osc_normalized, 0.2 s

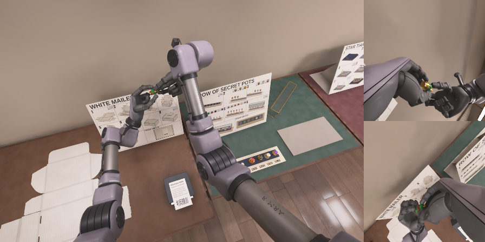R 658 -59 382, 6 88 -47, 34 -46 -82, 11, tips 16 34 124, 22 62 125, 5 59 125, -12 43 56, -28 40 51. L 658 -36 367, 1 -90 43, -93 -16 -32, 22, tips 14 -29 124, 22 -68 126, 5 -65 125, -12 -43 55, -28 -40 51. Base. Head -17 60. Camera 223 -20 877, 47 -15 -87, -30 -96 0

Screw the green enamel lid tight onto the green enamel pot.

[0.000, 0.000, 0.000, 0.000, 0.000, 0.000, 1.00, -0.004, -0.005, 0.006, 0.000, 0.000, 0.000, 0.000, 0.008, 0.002, 0.000, 0.000, 0.000, 0.000, 0.000, 0.000, 0.000, 0.000, 0.000, 0.000, 0.000, 0.000, 0.52, 0.000, 0.000, 0.000, 0.000, 0.000, 0.000, 0.000, 0.000, 0.000, -0.001, 0.013, 0.025, -0.002, 0.002, 0.017, 0.000, 0.000, 0.000, 0.000, 0.000]
